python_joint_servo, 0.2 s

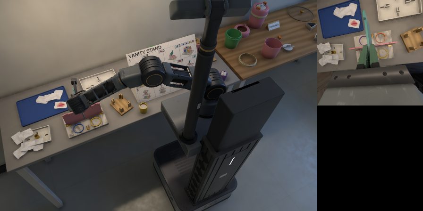R joints -78 55 62 -47 62 -80, 303 583 205, 66 1 -75, 2 -100 1, 5. Torso joints 535. Base. Camera -535 555 1219, 53 -26 -81, -42 -91 1
arm.servo_j([-1.370, 0.965, 1.082, -0.823, 1.083, -1.396])
arm.gripper.move(0.005)
torso.move(0.535)
base.move(0.000, 0.000, 0.000)

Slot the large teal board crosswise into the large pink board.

arm.servo_j([-1.370, 0.985, 1.083, -0.833, 1.069, -1.377])
arm.gripper.move(0.000)
